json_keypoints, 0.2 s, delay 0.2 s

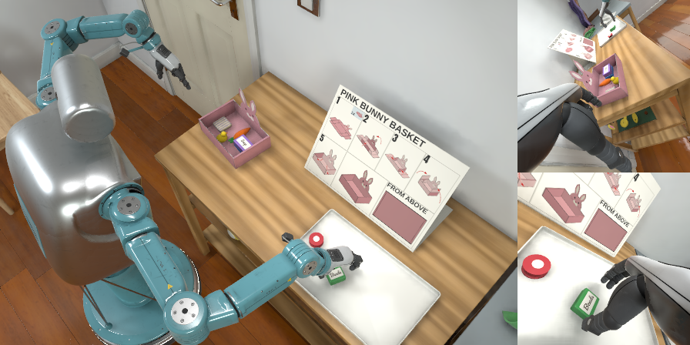R 486 -591 63, 1 0 -100, 96 -27 1, 69, tips 15 4 125, 21 89 126, 4 87 125. L 482 234 132, -1 1 -100, -42 91 1, 72, tips 15 12 123, 16 -106 123, 7 -44 75. Base. Camera 109 -930 1268, 27 49 -83, 80 -59 -8
{"right": {"points": [484.3, -590.7, 183.1, 442.9, -579.2, 62.6, 528.3, -603.2, 63.7], "thumb": [15.3, 4.5, 124.7], "index": [20.9, 89.3, 125.8], "middle": [3.8, 87.1, 125.5]}, "left": {"points": [482.9, 232.9, 251.7, 462.7, 275.3, 132.1, 501.3, 191.7, 131.4], "thumb": [15.2, 12.3, 123.0], "index": [15.6, -105.8, 123.4], "middle": [6.5, -43.8, 74.6]}, "base": [0.0, 0.0, 0.000]}

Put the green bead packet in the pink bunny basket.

{"right": {"points": [484.8, -587.1, 146.5, 448.8, -576.9, 26.0, 523.9, -598.0, 27.0], "thumb": [15.4, 10.2, 124.7], "index": [20.9, 85.5, 125.8], "middle": [3.8, 79.5, 125.5]}, "left": {"points": [482.8, 232.8, 251.9, 462.7, 274.9, 132.2, 501.1, 191.9, 131.5], "thumb": [15.0, 12.1, 123.0], "index": [15.7, -105.9, 123.4], "middle": [6.5, -44.0, 74.8]}, "base": [0.0, 0.1, 0.000]}
